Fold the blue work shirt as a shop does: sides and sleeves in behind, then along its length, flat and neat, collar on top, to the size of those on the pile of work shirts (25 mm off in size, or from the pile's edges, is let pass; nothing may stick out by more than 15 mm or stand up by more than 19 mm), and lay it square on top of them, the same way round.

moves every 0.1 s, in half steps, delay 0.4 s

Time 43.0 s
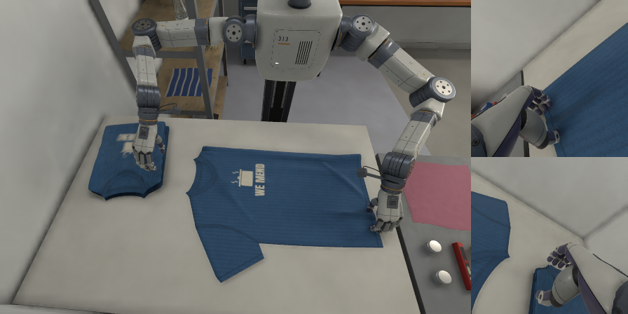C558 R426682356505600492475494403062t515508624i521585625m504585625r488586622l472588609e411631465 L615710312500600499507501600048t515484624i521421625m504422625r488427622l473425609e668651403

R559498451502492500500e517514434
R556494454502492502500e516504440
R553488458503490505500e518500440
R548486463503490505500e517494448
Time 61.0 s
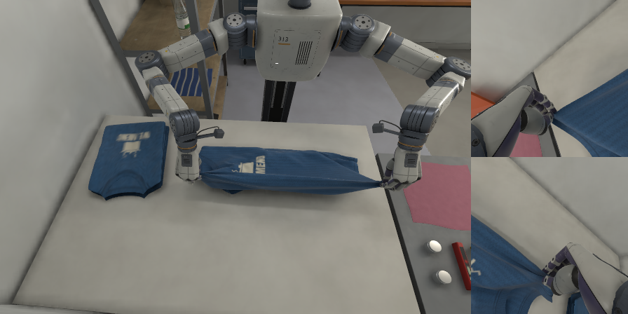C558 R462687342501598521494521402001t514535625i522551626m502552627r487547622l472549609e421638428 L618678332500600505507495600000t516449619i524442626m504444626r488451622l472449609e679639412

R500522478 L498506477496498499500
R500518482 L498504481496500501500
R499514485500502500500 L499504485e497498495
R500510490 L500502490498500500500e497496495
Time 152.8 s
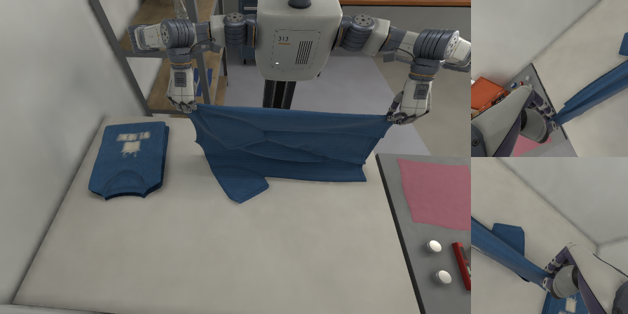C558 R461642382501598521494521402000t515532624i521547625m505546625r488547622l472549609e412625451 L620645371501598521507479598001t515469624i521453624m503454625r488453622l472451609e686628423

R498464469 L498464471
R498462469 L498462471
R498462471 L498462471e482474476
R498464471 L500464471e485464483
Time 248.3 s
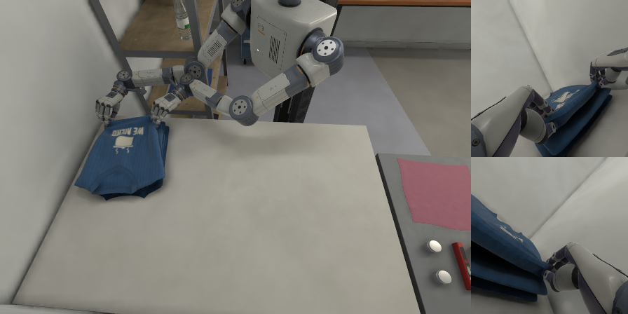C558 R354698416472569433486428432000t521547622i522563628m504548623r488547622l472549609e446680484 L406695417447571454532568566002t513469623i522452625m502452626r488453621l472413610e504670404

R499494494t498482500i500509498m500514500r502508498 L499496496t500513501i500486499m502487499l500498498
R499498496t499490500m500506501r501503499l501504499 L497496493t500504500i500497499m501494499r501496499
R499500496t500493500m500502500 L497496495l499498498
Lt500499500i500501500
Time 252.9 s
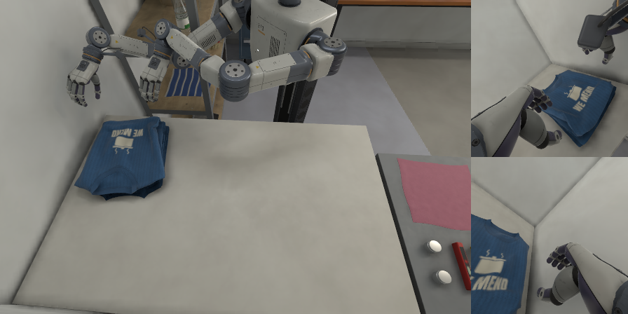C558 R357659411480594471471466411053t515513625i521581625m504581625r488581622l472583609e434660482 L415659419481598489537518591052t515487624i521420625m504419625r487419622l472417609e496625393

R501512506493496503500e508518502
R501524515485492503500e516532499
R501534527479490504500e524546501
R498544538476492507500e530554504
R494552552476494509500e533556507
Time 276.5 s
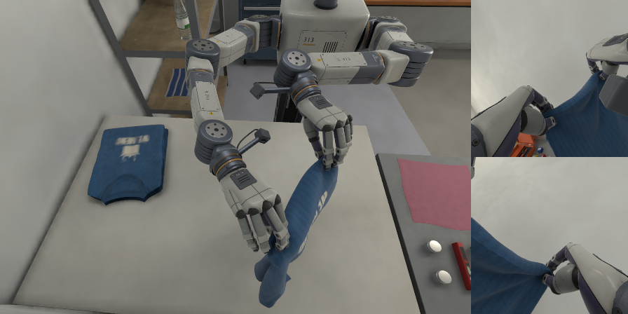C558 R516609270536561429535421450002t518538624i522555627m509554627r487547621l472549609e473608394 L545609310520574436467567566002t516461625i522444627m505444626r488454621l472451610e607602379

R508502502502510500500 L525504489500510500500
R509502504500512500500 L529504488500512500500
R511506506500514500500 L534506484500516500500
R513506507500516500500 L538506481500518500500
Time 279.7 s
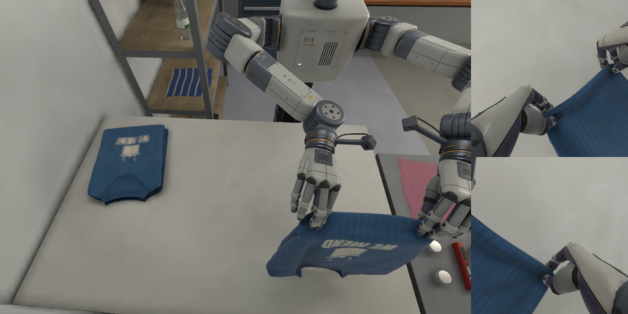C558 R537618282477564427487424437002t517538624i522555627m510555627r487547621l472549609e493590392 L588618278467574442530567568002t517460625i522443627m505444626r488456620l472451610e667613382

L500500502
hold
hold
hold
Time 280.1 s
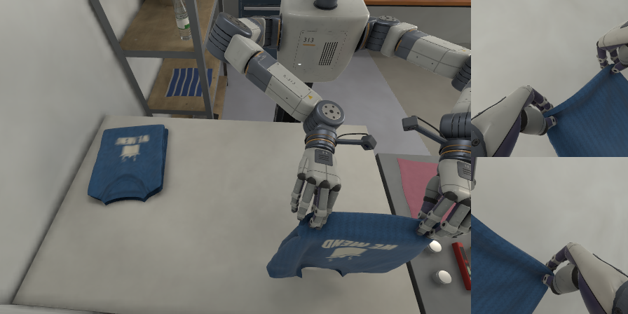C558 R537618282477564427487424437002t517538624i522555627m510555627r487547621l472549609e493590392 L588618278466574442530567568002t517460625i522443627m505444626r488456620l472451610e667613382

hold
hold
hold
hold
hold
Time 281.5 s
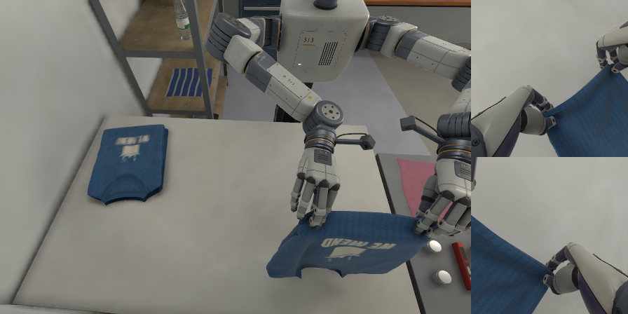C558 R537619283478564427487424437002t517538624i522555627m510555627r487547621l472549609e492591392 L588619279467574442530567568002t517460625i522443627m505444626r488456620l472451610e668614382

R500528522502500500500 L502528523
R501530525504500499500 L501530525502500498500
R501532527 L501532527e518516510
R502534531502498500500 L502534531e522516513
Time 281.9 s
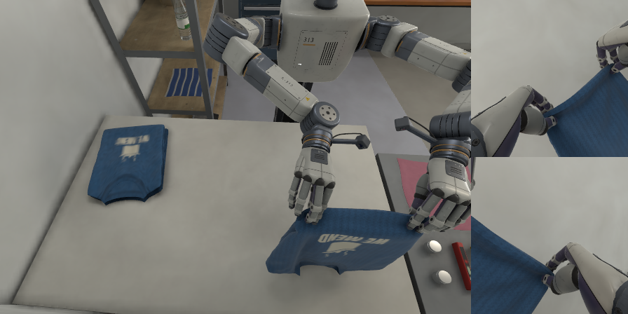C558 R537624286478565427487424436002t517538624i522555627m510555627r487547621l472549609e491591392 L588624283467575442530566568002t517460625i522443627m505444626r488456620l472451610e671617383

R503538535502498500500 L503538535
R503540537 L505542538
R502542539502498500500e489506502 L502542541
R503546546e489506502 L503546544502500500500
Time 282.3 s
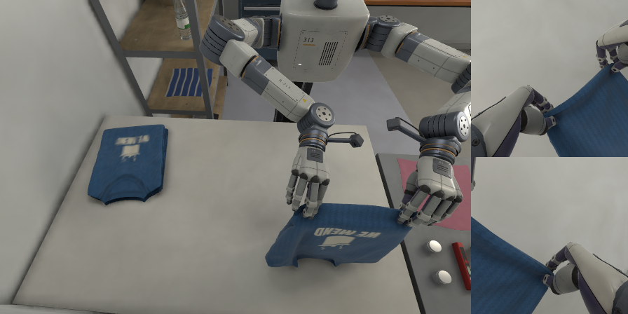C558 R537630291479567428487425435002t517538624i522555627m510555627r487547621l472549609e488592392 L588630288468575443531565569002t517460625i522443627m505444626r488456620l472451610e675621385

R502548549502498498500e490510500 L503548547
R502552549 L504552552502500498500
R504554552502498500500 L503554554
R503556554504498501500 L503556554
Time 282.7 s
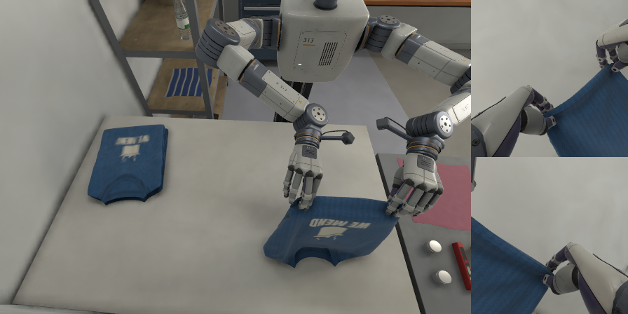C558 R538640300480567429488426434002t517538624i522555627m510555627r487547621l472549609e485595393 L589640297467576443531565569002t517460625i522443627m505444626r488456620l472451610e681629389

R503558556 L503558554
R505560556502498498500e483546492 L503560556
R505560556504498499500 L505560556
R503562556504498499500 L503562558502502498500e519532528
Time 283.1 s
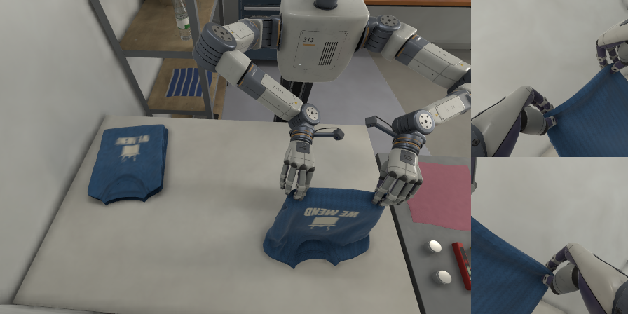C558 R539650310481568429489427433002t517538624i522555627m510555627r487547621l472549609e483598392 L590650307468576444531565570002t517460625i522443627m505444626r488456620l472451610e685635393

R503560556 L503562556e515526526
R505560556504498501500 L505562556
R505562556504498501500 L505562556502500500500
R504556552502498498500e497556493 L503556554
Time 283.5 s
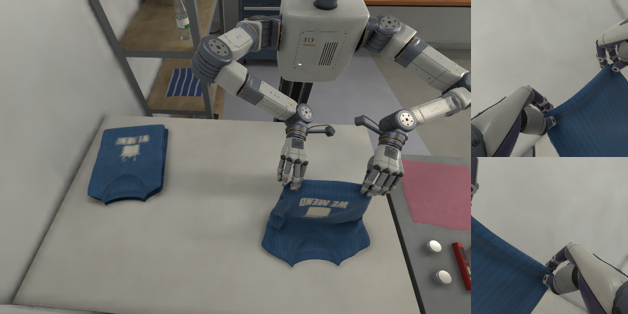C558 R540664324483570431489429431002t517538624i522555627m510555627r487547621l472549609e480608390 L591664321468576444531564570002t517460625i522443627m505444626r488456620l472451610e690646400

R504554552504498499500e490566498 L504554552
R501552553e485570501 L504552552502500498500
R502548551502498500500e484576507 L502548551e505512515
R503544547502498500500e481578514 L502546549e507522524
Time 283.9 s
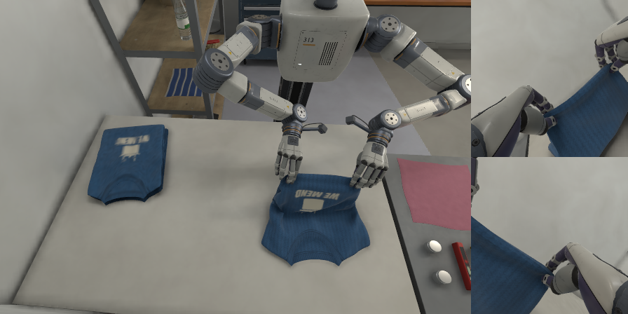C558 R540676335484571432490430429002t517538624i522555627m510555627r487547621l472549609e481615389 L591676331468577445532564570002t517460625i522443627m505444626r488456620l472451610e693651405

R503542546504498499500e480576518 L503540546
R504536542504496499500e482566521 L503536544
R504534542e486560520 L504534542
R503530537502498500500e488554520 L503532537502500498500
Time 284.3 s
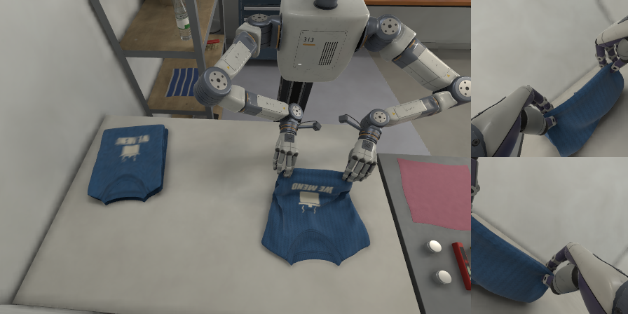C558 R541687346485573433491431428002t517538624i522555627m509555627r487547621l472549609e478630389 L592687343468578446532563571002t517461625i522443627m505444626r488456620l472451610e695656410

R501528535502498500500e489552522 L503528535
R502524531e489548522 L502524531
R502522529502498498500e489544524 L502522529
R501520525e489540526 L503520527
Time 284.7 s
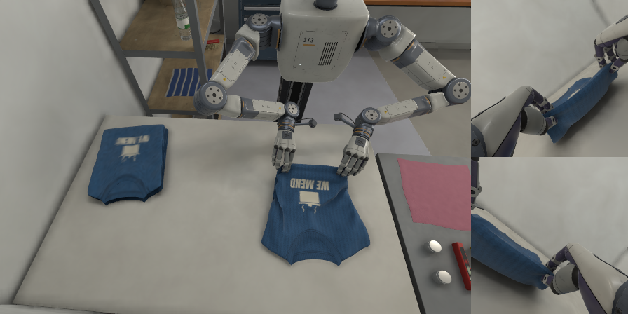C558 R542695356487574435492433426002t517538624i522555627m509555627r487547621l472549609e474645393 L593695352468578446532563571002t517461625i522443627m505444626r488456620l472451610e696661416

R501518525e489540526 L501518525
R502516523500498500500e491534523 L500516520
R502516521e492526517 L500516518
R500514518502498500500e494522517 L502514519
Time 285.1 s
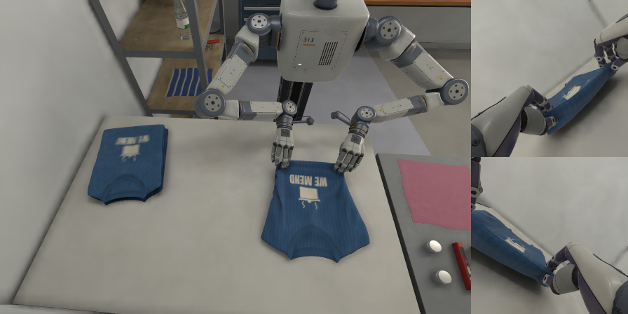C558 R542701364488576436493435425002t517538624i522555627m509555627r487547621l472549609e472657400 L593701360469578446532562572002t517461625i522443627m505444626r488456620l472451610e697664420

R501512516e495520515 L503512517502500500500
Re498512510 L502508511
hold
R500500500 L500500500
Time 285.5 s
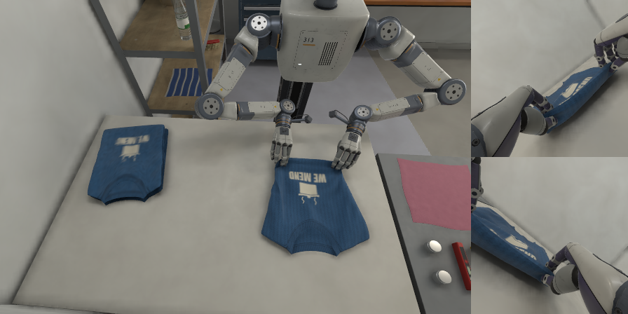C558 R542705368488576436494435424002t517538624i522555627m509555627r487547621l472549609e470664404 L593705365469578446532562572002t517461625i522443627m505444626r488456620l472451610e698666423

hold
hold
hold
hold
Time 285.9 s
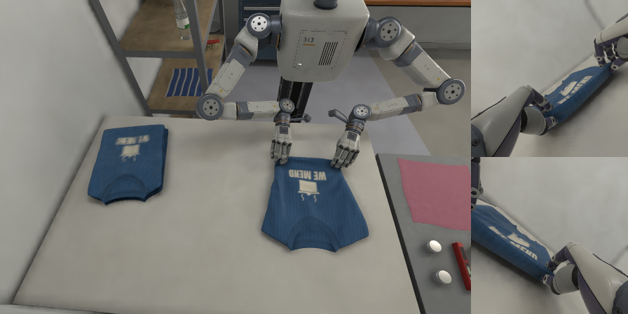C558 R543706370488576436494435424002t517537624i522555627m509555627r487547621l472549609e470665405 L594706367469579447532561572002t517461625i522443627m505444626r488456620l472451610e698666423

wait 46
R501492496 L499494496
R500484490e490502508 L500486490
R499480485e487504514 L499478485498498500500
R497478485e488498508 L499476484
R498470481498498500500e490484498 L498470481
R499464475 L498464477500498500500
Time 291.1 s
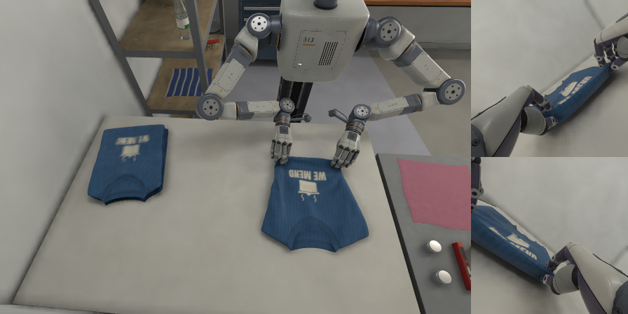C558 R543704369488576436494435424002t517538624i522555627m509555627r487547621l472549609e469665406 L594705366468579447532561572002t517461625i522443627m505444626r488456620l472451610e698666423

R498458471 L498458471
R497450467498500500500 L497452467498498500500
R496442460e490462488 L496442460498498500500
R497434454498498498500e488454487 L497434454498496500500
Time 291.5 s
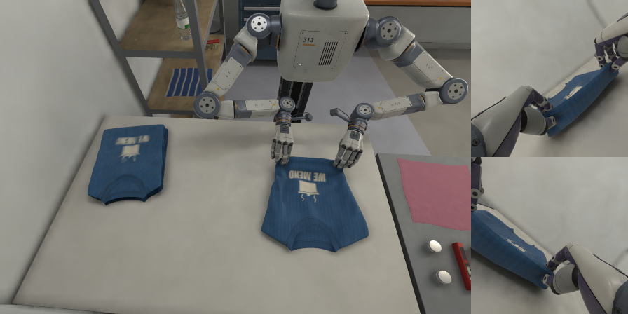C558 R542698365489576436495435424002t517538624i522555627m509555627r487547621l472549609e467663406 L593698361469578446531562572002t517461625i522443627m505444626r488456620l472451610e698664420

R498426451498498498500e488450487 L496426448498496500500
R497422446498498500500e490450490 L497422446498496500500
R495416442496500499500e488448489 L496414440498496500500
R494412440496500499500e492448490 L496414438496496499500
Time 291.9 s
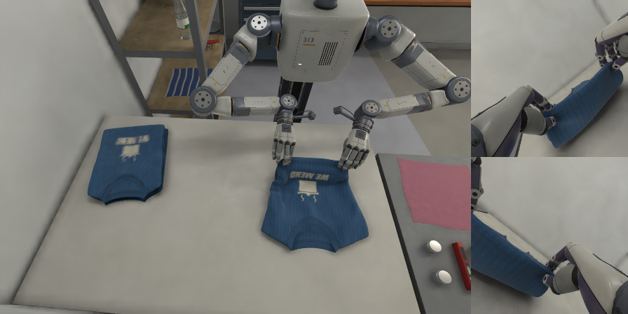C558 R542688358489575435495434425002t517538624i522555627m509555627r487547621l472549609e466658404 L593688354470578445530562572002t517461625i522443627m505444626r488456620l472451610e697661416

R494410438e494448491 L496412438496496501500
R495408434498498500500e498446491 L497408436496496501500
R495408434496498499500e500448492 L495406436496496501500
R494412438 L494412438496496501500
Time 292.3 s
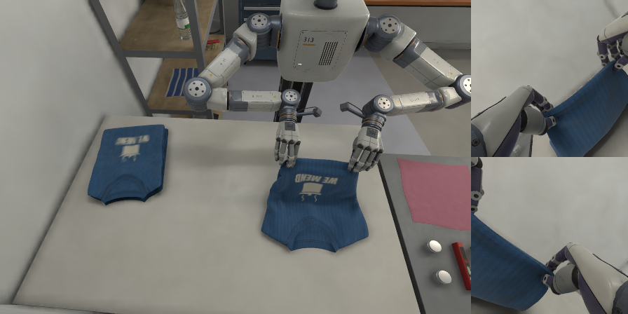C558 R541671346490574434495433426002t517538624i522555627m509555627r487547621l472549609e464647402 L592671342472577443528563572002t517461625i522443627m505444626r488456620l472451610e694653408

R496416440496500499500 L496416440496496501500e480458469
R495418442 L495418442496496501500e479456471
R496428448 L497428446496496499500e475462472
R497434453498500500500 L497434453496498499500e478468477
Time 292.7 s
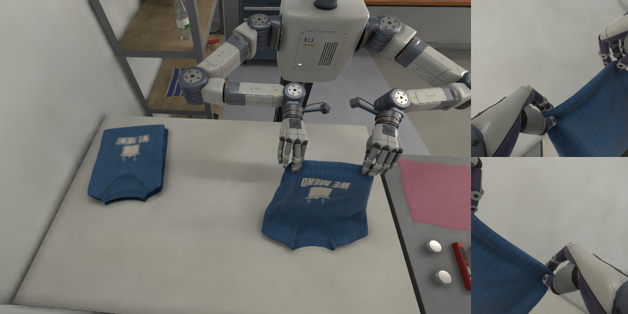C558 R540651331491573432495432427002t517538624i522555627m509555627r487547621l472549609e463635400 L591651328473575440526566571002t517461625i522443627m505444626r488456620l472451610e690644399

R497440456496498499500 L497440456496498501500e481472482
R497450463 L497450463
R497454467 L498456469498498502500
R497464473 L499464473
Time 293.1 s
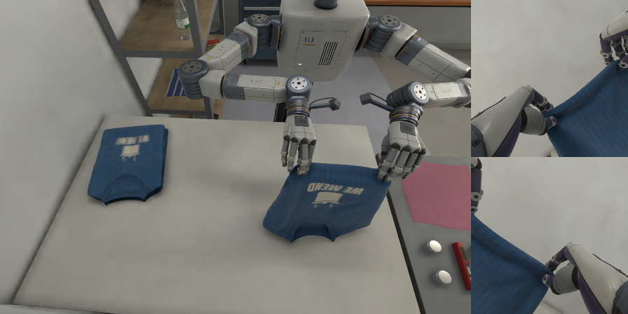C558 R539634319491572431495431428002t517538624i522555627m509555627r487547621l472549609e465627397 L590634315475574438524567570002t517461625i522443627m505444626r488456620l472451610e685635393

R498470477498500500500 L498470477498498500500
R500474482 L500474482
R499480485 L499478485498498500500
R498482489 L498482489
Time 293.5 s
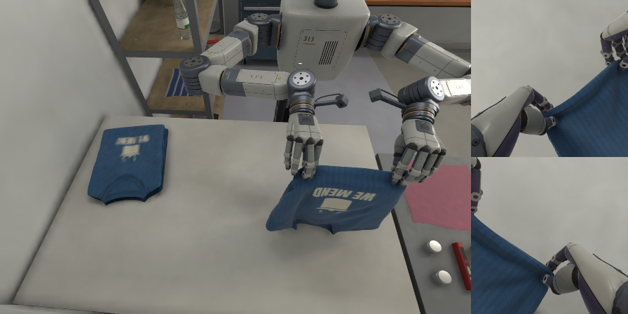C558 R538624311492571431496430429002t517538624i522555627m509555627r487547621l472549609e467622396 L590624308475573436523568569002t517461625i522443627m505444626r488456620l472451610e681629389

R499488494 L499490494498500502500
L500496498
hold
hold
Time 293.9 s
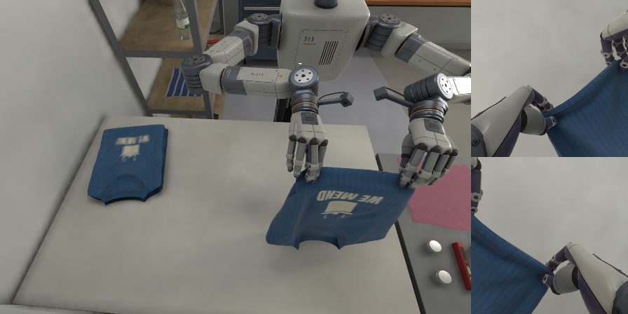C558 R538618307492571430496430429002t517538624i522555627m509555627r487547621l472549609e470619395 L589618303476572435522569569002t517461625i522443627m505444626r488456620l472451610e678626387

hold
hold
L500502500
hold
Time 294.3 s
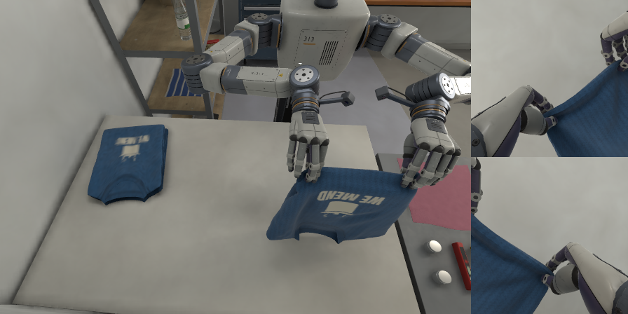C558 R538618306492571430496430429002t517538624i522555627m509555627r487547621l472549609e470619394 L589618303475572435522570568002t517460625i522443627m505444626r488456620l472451610e678627387

hold
hold
B500500498
B500502492
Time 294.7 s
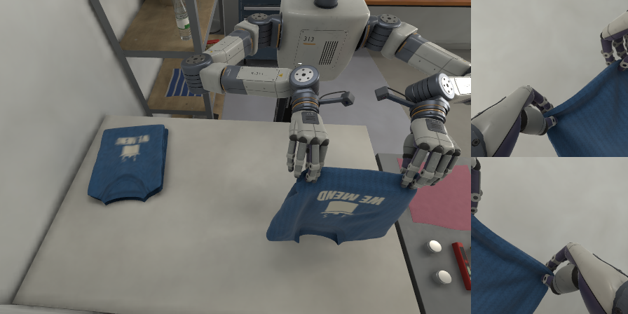C558 R538618306492571430496430429002t517538624i522555627m509555627r487547621l472549609e470619394 L589618303475572435522570568002t517461625i522443627m505444626r488456620l472451610e678627387

B500505482
B500508470
L502500500 B500510459
B500512450
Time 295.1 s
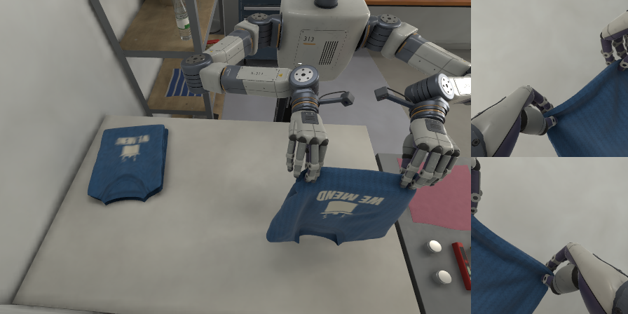C558 R538618307492571430495430429002t517538624i522555627m509555627r487547621l472549609e470619395 L588618303475572435523570568002t517461625i522443627m505444626r488456620l472451610e678627387

B499515442
B497517436
B497518429
B497519426
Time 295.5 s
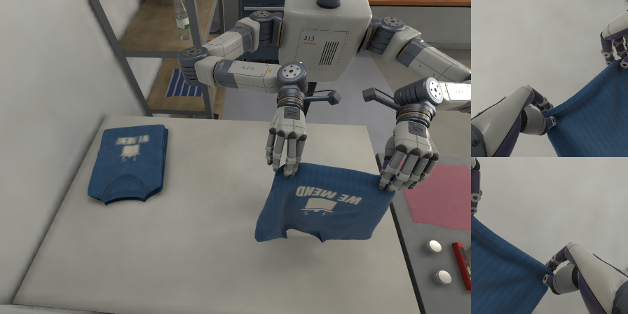C558 R524618311485571431488430430002t517538624i522555627m509555627r487547621l472549609e466619403 L575618302469572438529570566002t517460625i522443627m505444626r488456620l472451610e673627378

B494520421
B492520420
R501498504 B492520421
L502496502 B492518424
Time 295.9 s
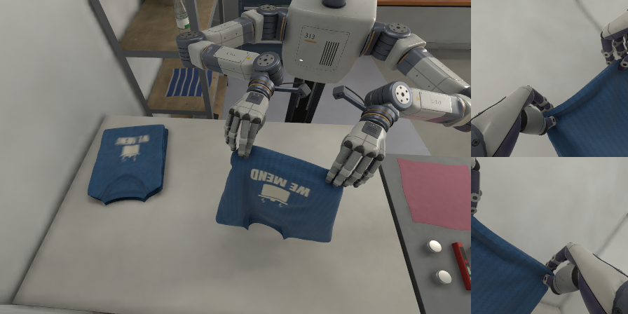C558 R496618327469571436473429435002t516538624i522554627m510555627r487547621l472549609e460619433 L543618307455572447543570557002t517460625i522443627m505444626r489456620l472451610e654627357

B491516428
B491514434
B491513440
B492511448
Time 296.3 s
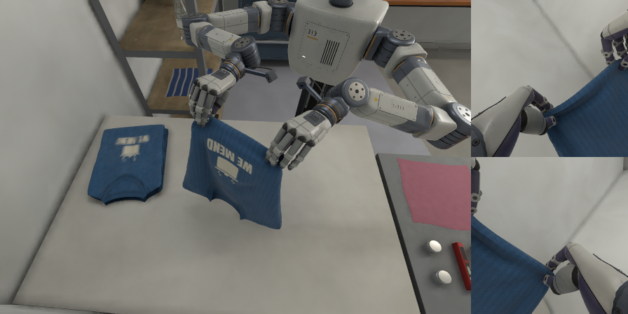C558 R474618350457571444459429442002t515538624i522554627m510555627r487547621l472549609e461619456 L516618320445572457555570547002t518460625i522443627m505444626r489456620l472451610e638627347

B493508456
B494506465
B496504476
B498502487
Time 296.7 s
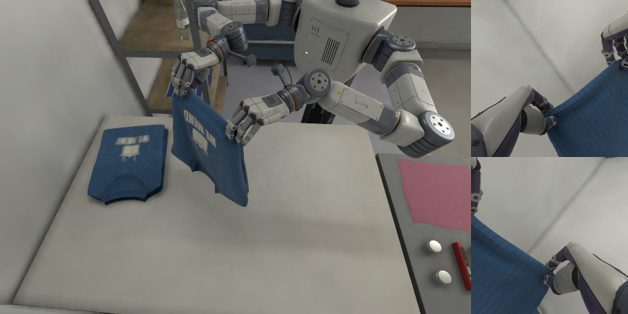C558 R458618378446571455448429452002t515538624i522554627m510555627r487547621l472549609e469619488 L493618340437572470563570534001t518460625i522443627m505444626r489457620l472451610e615627339

hold
hold
hold
hold
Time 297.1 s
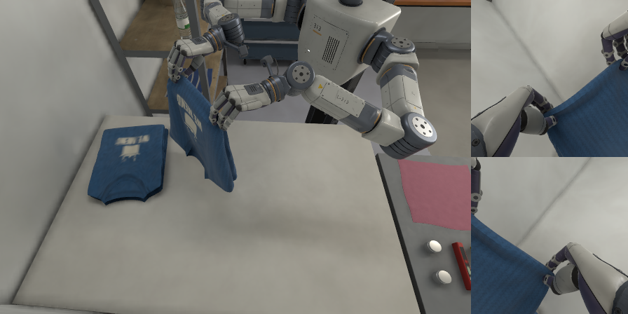C558 R453618389442571459444429456002t514538624i522554626m510556627r487547621l472549609e473619499 L485618349435572475566570529001t518460625i522443627m505444626r489457620l472451610e606627339

hold
hold
hold
hold
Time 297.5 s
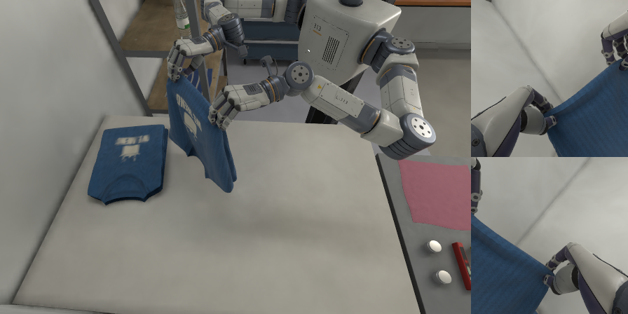C558 R453618389442571459444430456002t514538624i522554626m510556627r487547621l472549609e473619499 L485618348435572475566570529001t518460625i522443627m505444626r489457620l472451610e606627339

hold
hold
hold
hold
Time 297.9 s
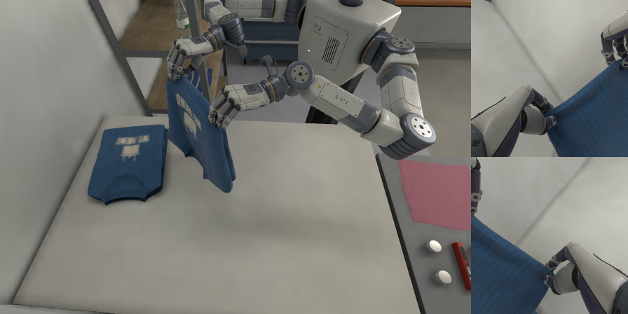C558 R453618389442571459444430456002t514538624i522554626m510556627r487547621l472549609e473619499 L485618348435572475566570529001t518460625i522443627m505444626r489457620l472451610e606627339

hold
hold
hold
hold
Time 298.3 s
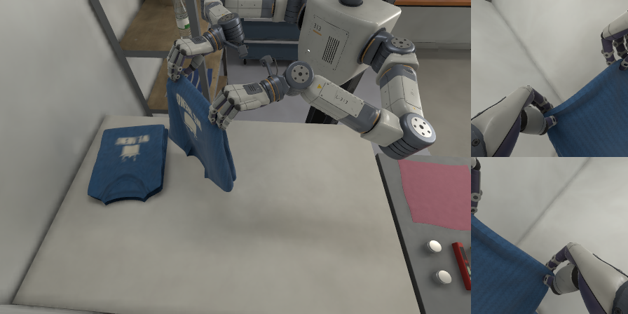C558 R453618389442571459444430456002t514538624i522554626m510556627r487547621l472549609e473619499 L485618349435572475566570529001t518460625i522443627m505444626r489457620l472451610e606627339

hold
hold
hold
hold
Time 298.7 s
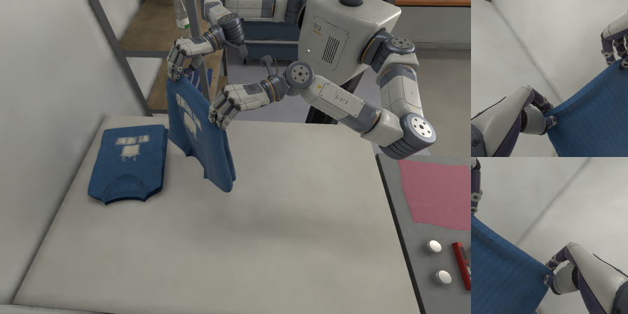C558 R453618389442571459444430456002t514538624i522554626m510556627r487547621l472549609e473619499 L485618349435572475566570529001t518460625i522443627m505444626r489457620l472451610e606627339

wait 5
R500500498 L498500498
R499500496 L499500494
R500500492 L496500489500502500500
R498500487500502500500 L493498482
R498500481500504500500 L491498476500504500500
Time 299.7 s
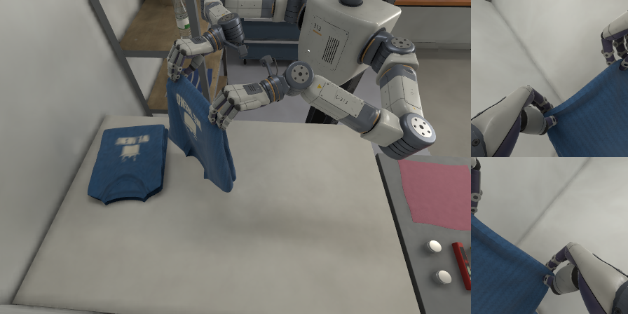C558 R453618389442571459444430456002t514538624i522554626m510556627r487547621l472549609e473619499 L485618349435572475566570529001t518460625i522443627m505444626r489457620l472451610e606627339

R497500475500504500500 L488500467500506500500
R497498467500504500500 L484500456500506502500
R494498460500506500500 L480500447500508502500
R493500452500506500500 L475500440500510500500
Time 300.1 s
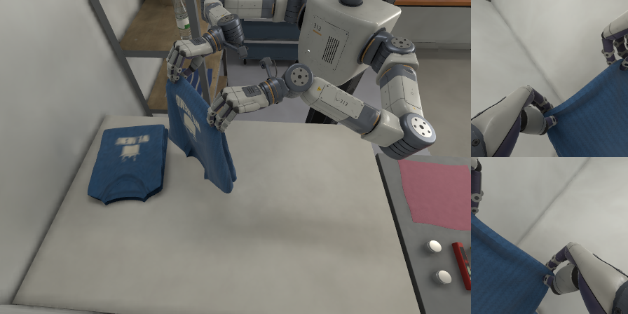C558 R453618387442571460444430456002t514538624i522554626m510556627r487547621l472549609e474619497 L484618346435572475566570529001t518460625i522443627m505444626r489457620l472451610e607627339

R495500446500508502500 L471500433500510500500
R493500443500508502500e521490439 L469500430500510502500e484474507
R494498442498508500500 L470498429500510502500e476470507
R494496442498508500500 L472496429500510502500
